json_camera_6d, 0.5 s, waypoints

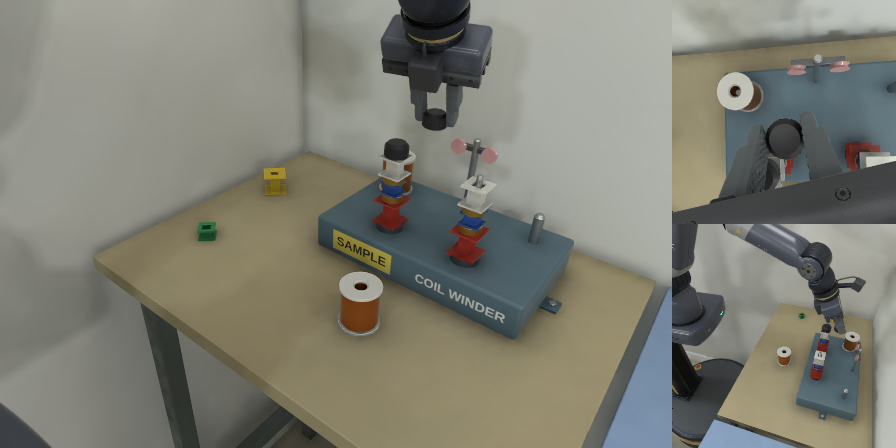R 126 -140 654, 17 52 84, 90 26 -35, 29. Camera 451, 2 -84 -54
{"arm": {"position": [0.126, -0.140, 0.654], "rotation": [0.399, -0.812, 0.426, 0.901, 0.260, -0.347], "gripper": 0.029}}

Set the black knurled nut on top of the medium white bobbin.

{"arm": {"position": [0.164, -0.085, 0.591], "rotation": [0.401, -0.810, 0.427, 0.900, 0.261, -0.350], "gripper": 0.024}}
